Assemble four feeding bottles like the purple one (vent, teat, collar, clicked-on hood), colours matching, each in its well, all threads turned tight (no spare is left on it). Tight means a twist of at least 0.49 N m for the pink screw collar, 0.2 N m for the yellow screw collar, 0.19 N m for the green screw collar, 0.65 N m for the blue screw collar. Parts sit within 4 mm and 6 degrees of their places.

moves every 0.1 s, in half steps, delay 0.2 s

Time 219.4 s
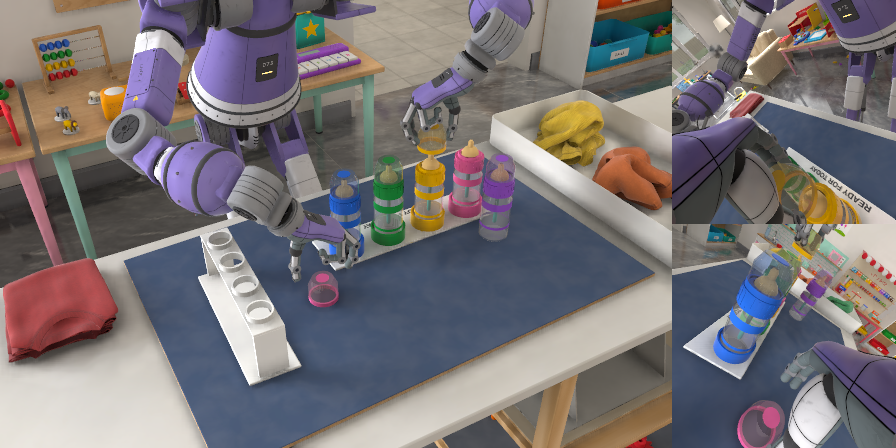C536 R486693480501600501592499539080t515499624i523595625m506594625r490541566e408646512 L539659533500600500600500505048t515488624i524425626m507424626r490458556e575600602

hold
R500504500t500504500i500495500m500497500 L500502500t502482498i499508499m499509498
R501522502t500509500i500490500m500492500 L499518498t503469494i498514497m499515496r500500501
R501542504498500501500t500513500i500486500m500488500 L495536496498500501500t504460489i498520495m499520493
R500548503t500512500i500487500m500488500 L496540498t503460488r500499500
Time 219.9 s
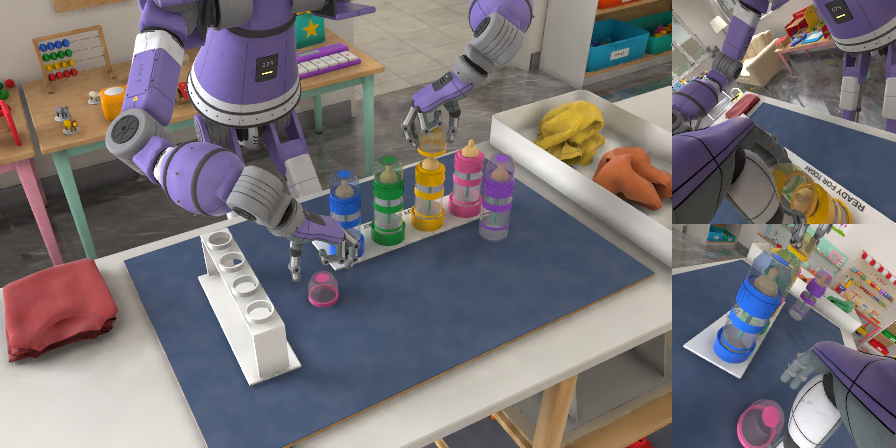C536 R486694479501600501592499539079t515500624i523593625m506594625r490541566e408646513 L539661534500600501600500504048t515487624i524425626m506424626r490458556e575600602

R500542500t500511500i500487500m500488500 L499534498t503458487i498522494m500522492
R500528500t500510500i500494500m500488500 L500526500
R500518500t500498500i500501500m500498500 L500520500
R499512498t501514498i499495499m500495498r500500499 L500516500
Rt502530494i499487498m499489496r500500497 L500516500e498498494
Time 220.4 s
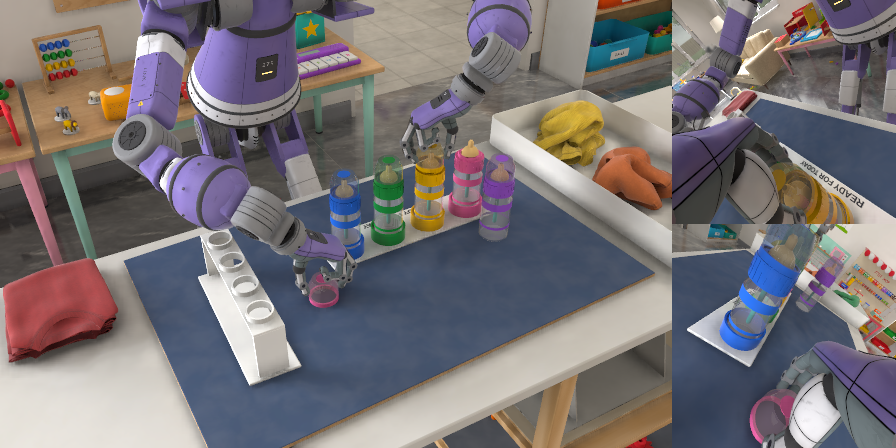C536 R486704480501600500592499539049t515513624i524576625m506577626r490541566e409650515 L538670534500600500600500504046t516486625i525426625m506425625r490457556e575605601

Rt503541488i498481496m499483494 L500522500e498500494
Rt503539489r500500497 L500526500e499512496
Rt504540488i498479496m500480494r500500497 L501532502e499514496
Ri499479495 L503534500
Rr500500497 L503534500
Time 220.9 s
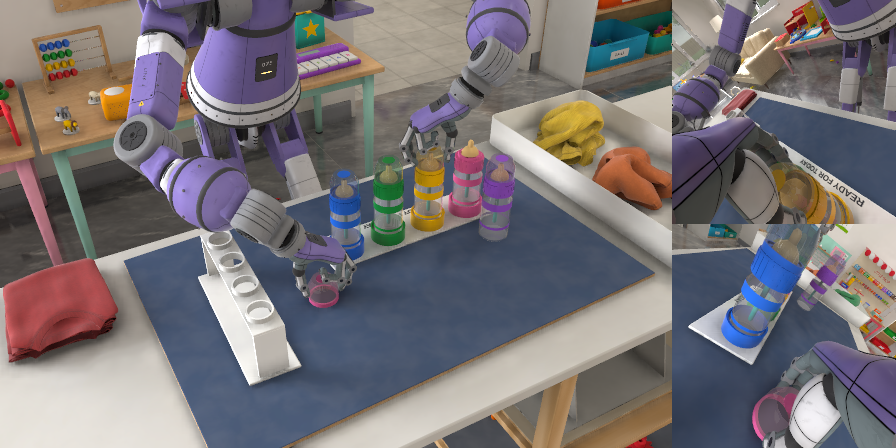C536 R486705480501600500592499539046t515515624i523576625m506577625r490541563e410650515 L538671534500600499600500505046t516487624i525427625m506426625r490457556e575605601

L501530502
Ri497480495r500501497 L503516500
L503500500
L503500500
Rt504541487r500501498
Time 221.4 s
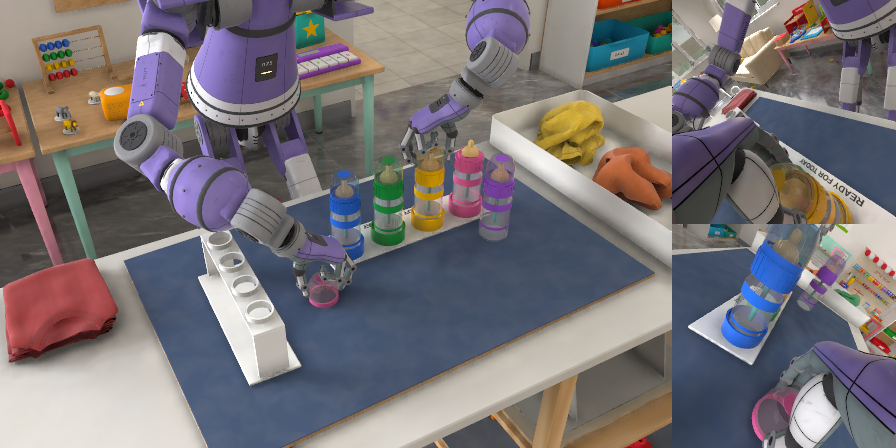C536 R486705480501600500592499539046t515515624i524575625m507576625r490541559e410650515 L538671534500600499600500505046t516488624i525427625m506427624r490457556e575605601

hold
L500502500
R500500500 Lt502467493i497515497m499516496
R504480502500504500500 L500500500t501489499i499505499m500506499
R511452509500508500500 Lt500501500i500499500m501500500
R531424527500512500500 Lt500501500m501499500
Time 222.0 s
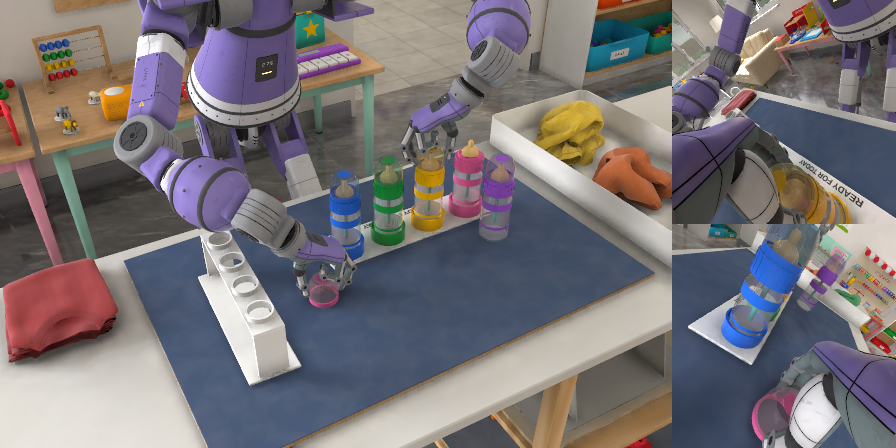C536 R486705480500600500592500539046t515515624i524575625m506576625r490542556e409650515 L538671534500600500600500505046t515488624i525427625m506426625r490457556e575605601

R552410546500514500500 Lt500501500i500498500m500498500
R561406555500514500500 Lt500501500i500498500m500498500
R565408557502514499500 L500494500t500503500i500494500m500495500r500501501
R566410559502514499500 L500470500500490500500t500506500i500489500m500489500r500502505
R567410560500514500500 L500442500500480500500t500509500i499485500m500485500r500503507
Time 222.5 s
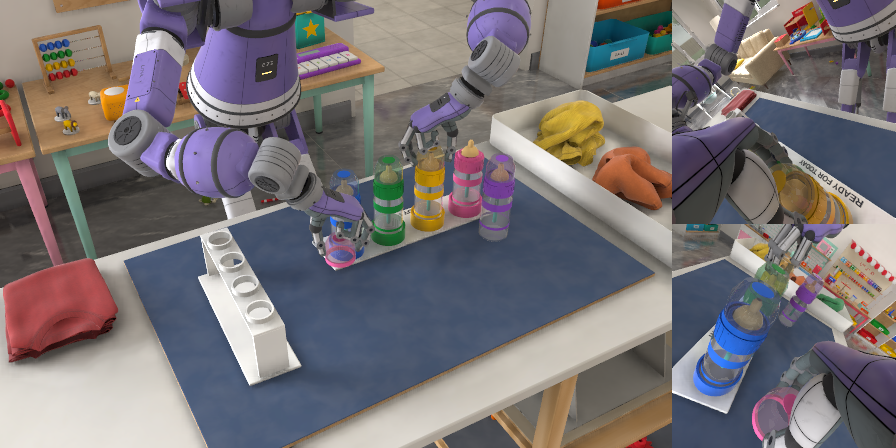C536 R496685489500600499596500529046t515515624i524575625m506576625r490542556e409646512 L538671534500600500600500504052t515491624i525424625m506423625r490457556e575605601

R564412560500514500500e553464485 L505414504500474500500t500506500r500502506e505460535
R565416562503514500500 L516400508500470500500r500501505e508456546
R573432566502516499500e535478495 L550430526500468500500e510474566
R585452575502516499500e582480506 L585472545500466500500e513498584
R591476580501514502500 L604500557500468500500e510514584
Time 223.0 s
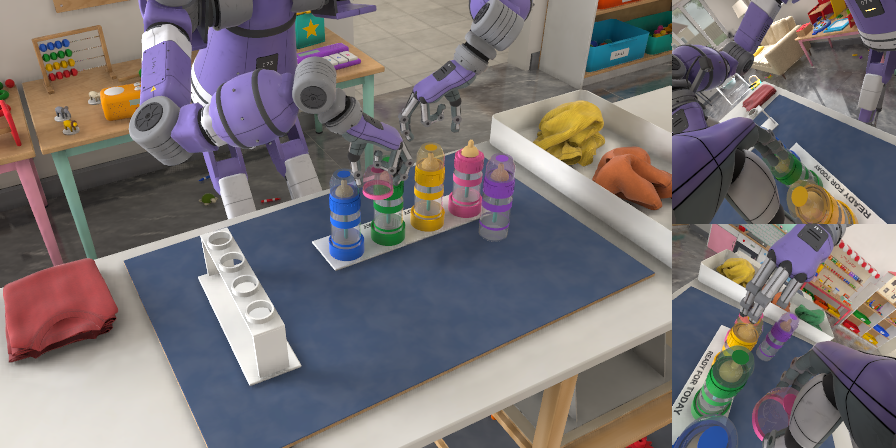C536 R514661505500600500599500516046t515515624i524575625m506576625r490542556e422638509 L540653535500600500597500523076t515499624i524408625m507408625r490460564e576597608

R593492584500514500500 L606512557500468500500e506522581
R592500582500514500500 L604516557500468500500e500522573
R593502584500514500500 L604516557500468500500e497518566
R592506582499514498500e587482544 L602516555502468499500e495514555
R590514583500514497500e578462538 L606516557502466499500e495514548
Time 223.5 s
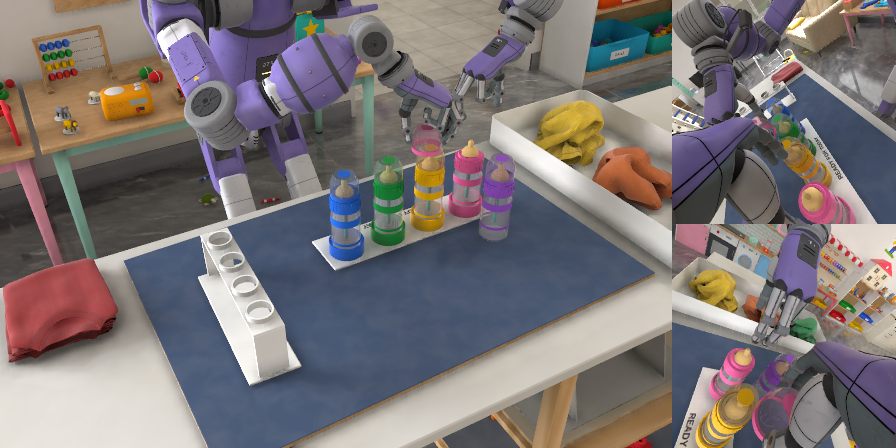C536 R538654526499600500600501501046t515515624i524575625m506576625r490542556e447634514 L566652549500600499585501552077t515499624i524408625m507407625r490460566e578600631

R572526567500514497500e558456527 L606516557500466500500
R547536543499512498500e538468520 L601514556500468500500
R524526520500508500500e518486512 L584512546502468499500
Re505496504 L563510534502470499500
L535506519502482499500
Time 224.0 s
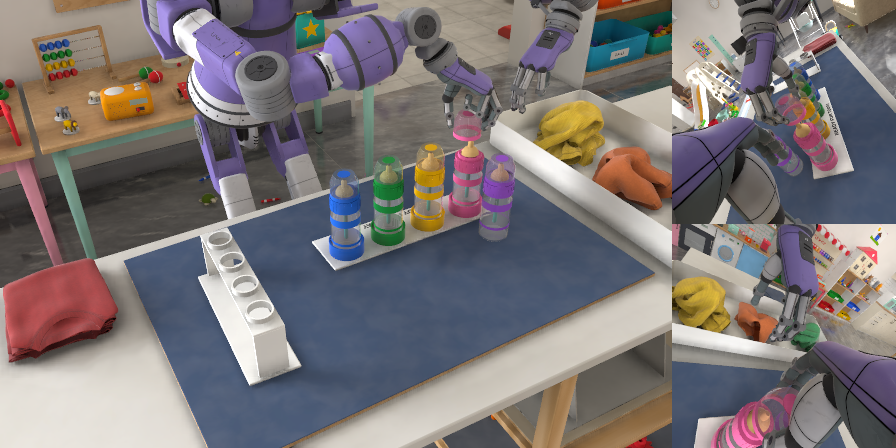C536 R559660545500600499599500489046t515515624i524575625m506576625r490542556e465626523 L595656564499600499565501576077t515499624i524408625m507407625r490460566e577604643

hold
hold
hold
hold
R503522498e499498498
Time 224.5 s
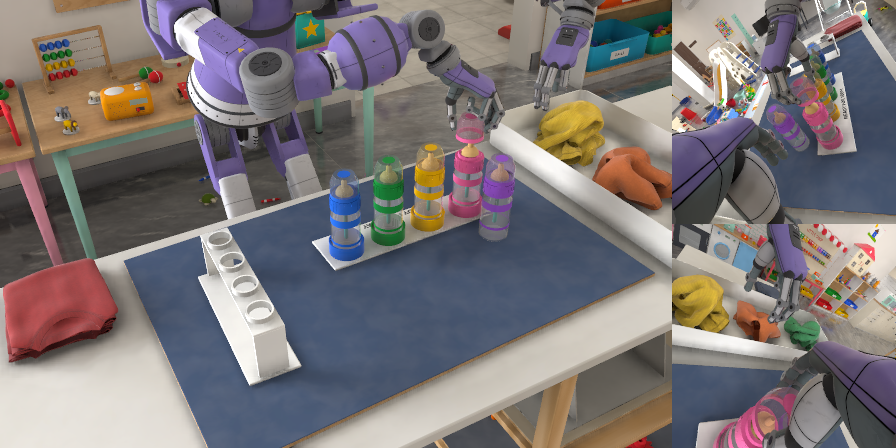C536 R560660546500600500599500487046t515515624i524575625m506576625r490542556e466625523 L604657569500600500554500584077t515499624i524408625m507407625r490460566e576605646

R507540495e498496497
R504542495e497494495
R502534499e497492495
R500528500e496498498
R500522500e498506501
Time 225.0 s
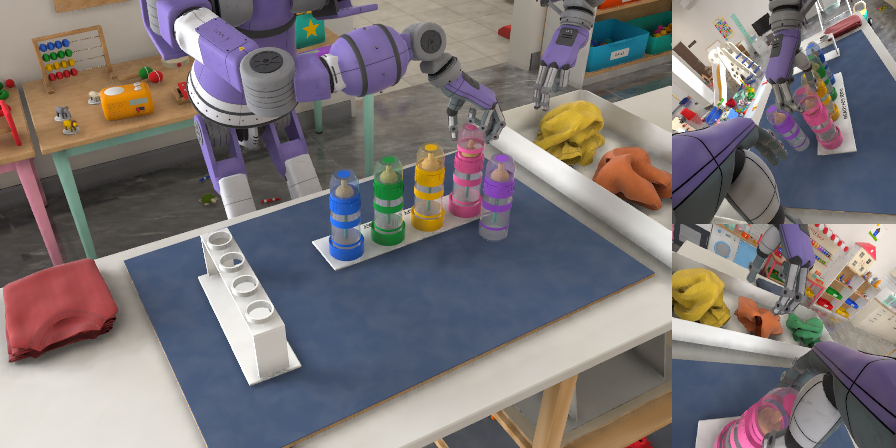C536 R561667545500600500599500487046t515515624i524575625m506576625r490542556e466624523 L604657569500600500554500584077t515499624i524408625m507407625r490460566e576605646

R500516500e498508501
R500520500
R502526499500500500500
R500530497
R499534498
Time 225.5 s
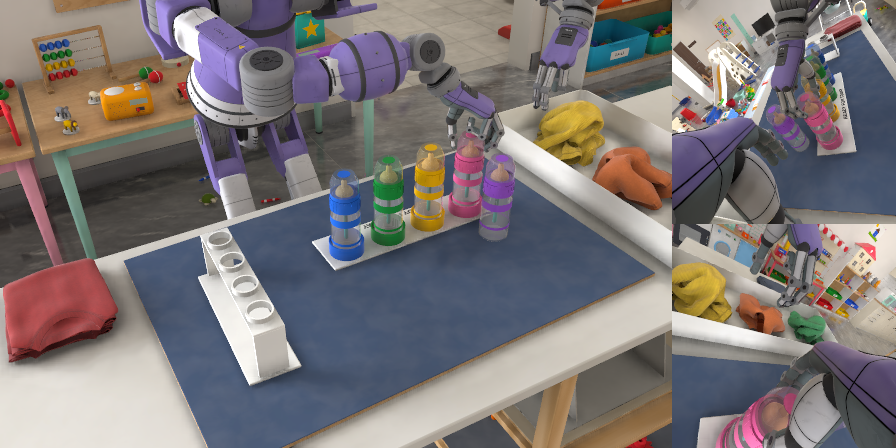C536 R561671545501600500599499487046t515515624i524575625m506576625r490542556e465624523 L603657569500600500554500584077t515499624i524408625m507407625r490460566e576605646

R499538498
hold
R500534497
R499518498
R498504497
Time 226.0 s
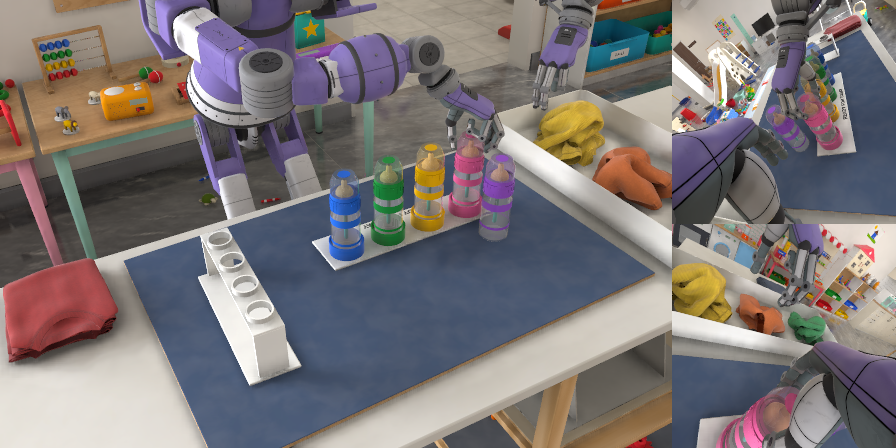C536 R561672545502600500599498487046t515514624i523574625m506575624r490542556e465625523 L603657569500600500554500584077t515499624i524408625m507407625r490460566e576605646

R500502497
hold
hold
hold
R500504500t502532492i499485497m500485496
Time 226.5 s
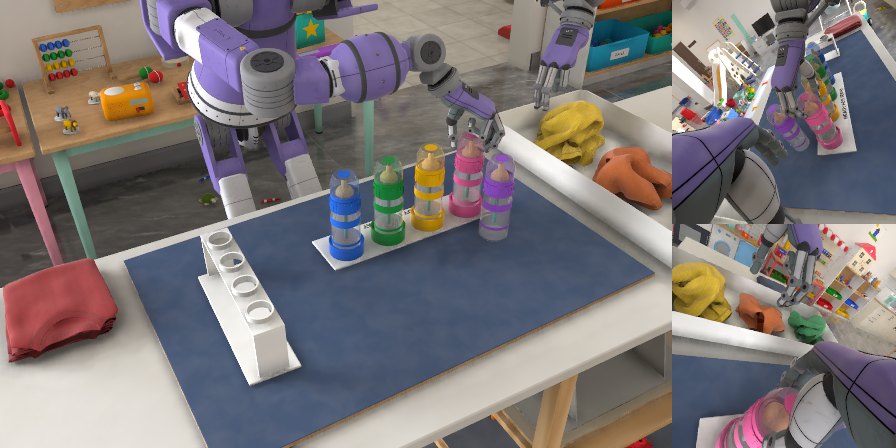C536 R561671545501600500599499487046t515514624i523574625m506575624r490542556e465625523 L604657569500600500554500584077t515499624i524408625m507407625r490460566e576605646

R500502500500500500500t501511499i500495499m500495499
Rt500499500i500501500m500501500
Rt500499500i499501500
R500500500t500499500i499502500m500502500
R500494500500502500500t500499500i500502500m500502500
R500472500500506500500t500495499i500506500m500506500r500499502e502474496
R500444500500512500500t500492499i500511500m500511500r500499505e505444494
